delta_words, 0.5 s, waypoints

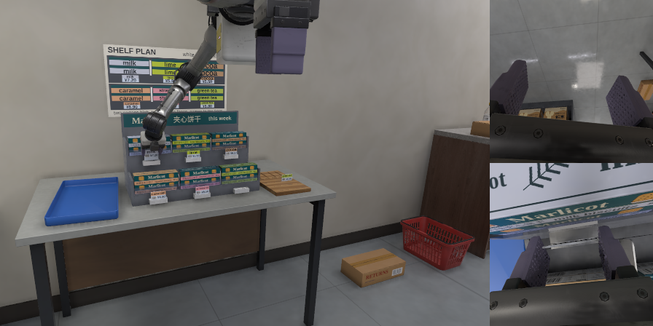R -394 325 1411, -27 77 58, 91 1 42, 59. L 42 -15 464, 0 100 0, -13 0 99, 94. Base. Camera 529, 1 25 97, 100 -3 0

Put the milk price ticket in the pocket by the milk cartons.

R down 16 close 5 L right 0 B500500500
